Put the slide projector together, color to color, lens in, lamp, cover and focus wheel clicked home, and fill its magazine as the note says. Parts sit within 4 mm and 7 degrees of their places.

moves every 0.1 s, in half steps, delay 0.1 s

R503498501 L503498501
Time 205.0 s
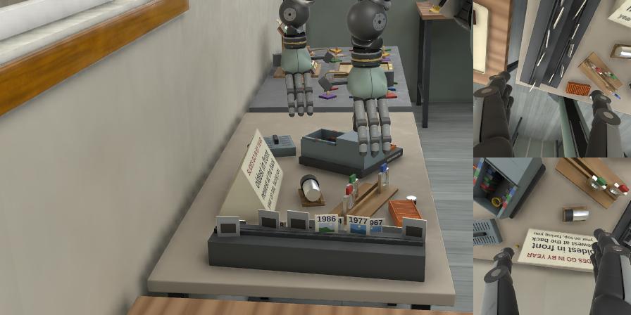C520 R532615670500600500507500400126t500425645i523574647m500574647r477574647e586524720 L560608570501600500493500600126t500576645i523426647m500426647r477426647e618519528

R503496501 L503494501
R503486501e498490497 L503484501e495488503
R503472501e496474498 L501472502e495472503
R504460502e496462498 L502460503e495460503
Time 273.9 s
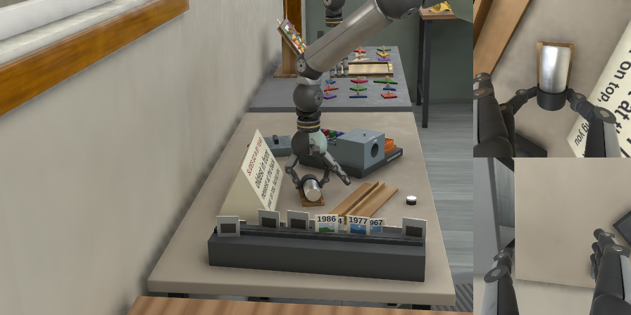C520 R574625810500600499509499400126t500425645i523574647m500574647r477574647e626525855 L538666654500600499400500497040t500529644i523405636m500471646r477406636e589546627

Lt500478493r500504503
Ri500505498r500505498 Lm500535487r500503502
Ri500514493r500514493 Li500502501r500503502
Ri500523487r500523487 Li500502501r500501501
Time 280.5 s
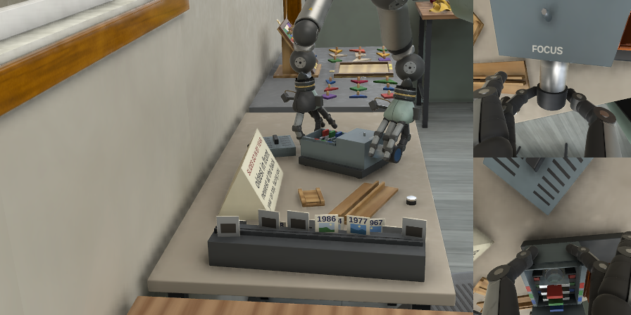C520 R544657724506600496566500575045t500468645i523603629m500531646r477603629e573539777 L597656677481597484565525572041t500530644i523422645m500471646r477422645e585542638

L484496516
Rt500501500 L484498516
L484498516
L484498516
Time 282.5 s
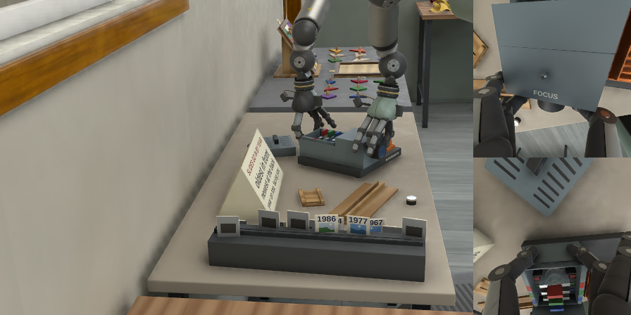C520 R543657725505600495566500575045t500468646i523603629m500531647r477603629e573539777 L588656685480597484565525572045t500532645i523422645m500469647r477422645e584541643

Lt500502500m500498500
Lt500506500i500493497m500494500r500493497
Lt500509500i500484492m500493500r500486493
Lt500509500i500484490r500486492
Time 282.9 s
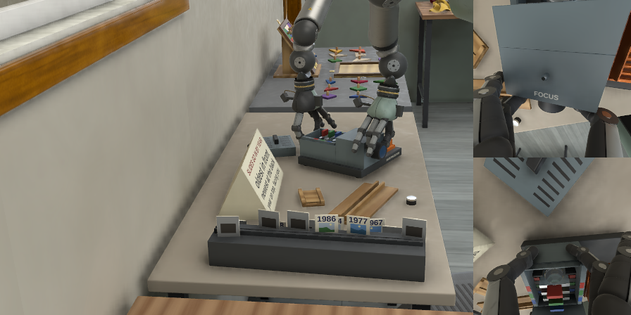C520 R543657725505600496566500575045t500468645i523603629m500530647r477603629e573539777 L588656685480597484565525572051t500535645i523418643m500466647r477418643e584541643

Lt500508500i500485490m500496500r500487491
R499498503 Li500492493m500497500r500489492
R488498511 Li500491493m500497500r500491493
R486498512 Li500494495
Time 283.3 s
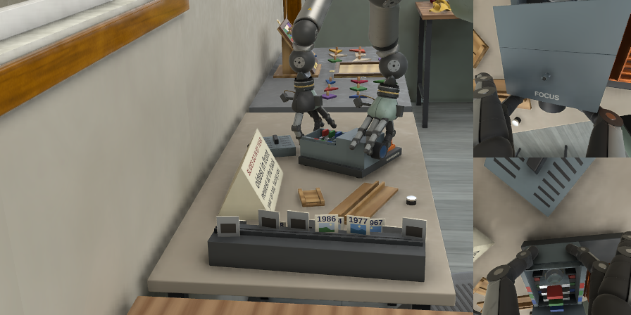C520 R543657725506600496566500575045t500468645i523603629m500530647r477603629e573539777 L588656685480597484565525572063t500543645i523404635m500462646r477401633e584541643

R493498508 Lt500499500i500494495m500503500r500498498
Lt500491500i500498498m500513499r500501500
Rm500501500 Lt500484498i500503502m500524495r500503502
Lt500481497i500507506m500524494r500505504
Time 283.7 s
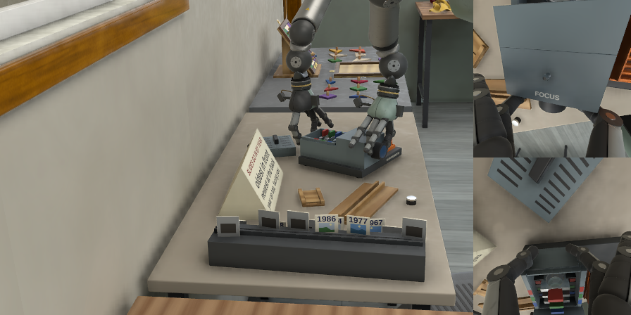C520 R541657727506600496566500575044t500468645i523603629m500530647r477603629e573539777 L588656685480597484565525572054t500540645i523399631m500468646r477402633e584541643

R500488507501506502500 L503494501t500489499i500506505m500512498r500505504
R494474517502512503500 L503484501t500492499i500506505m500508499r500504503
R486450536505520504500 L503462501t500495500i500507505m500505500
R480430553506528506500 L501436502t500496500i500504503m500503500r500501500
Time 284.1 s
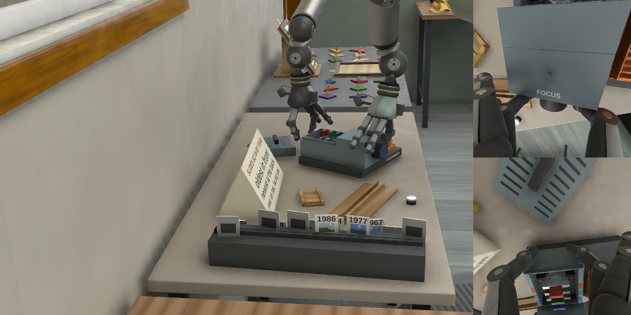C520 R540653729504600497571500571045t500468645i523603629m500531647r477603629e573537779 L588654685480597484565525572043t500535645i523406637m500474646r477409639e584540643

R479432551506528506500 L499412498500498500500t500497500i500500499m500499500r500498499
R486452536504522502500 L498396492502494499500t500505500i500497498m500489501r500496497e505412476
R494476517503512501500 L491404473501482497500t500501500i500490491m500493501r500488490e511398471
R500490504 L486424451501468495500t500503500i500488490m500493501r500492493e521416449
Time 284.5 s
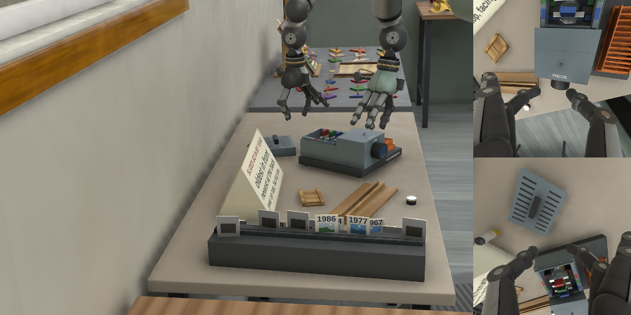C520 R536641739500600499582500557045t500468645i523603629m500531647r477603629e574529788 L587635684481597484562525575044t500533645i523409638m500471646r477407637e584526640

L487456452503470494500t500505500m500493500r500492493
L495484475502484496500t500506500i500494495m500493500
Li500497498
Li500496496
